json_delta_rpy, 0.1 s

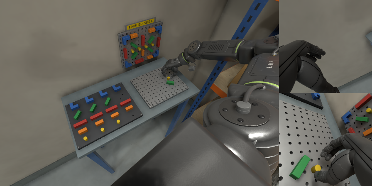R 428 -514 933, 1 0 -100, 80 60 1, 30, tips 12 18 104, 19 61 106, 6 60 105, -9 34 51, -18 34 46. L 460 219 1209, 0 0 -100, -100 0 0, 81, tips 13 10 103, 18 -89 104, 3 -90 105, -11 -90 102, -24 -88 86. Base. Head -38 53. Camera 111 -47 1480, 47 -37 -80, -62 -78 0

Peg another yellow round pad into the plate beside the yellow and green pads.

{"right": {"position": {"x": -1.0, "y": 11.7, "z": 3.3}, "ring": {"ring_x": 0.1, "ring_y": -1.2, "ring_z": 1.8}}}
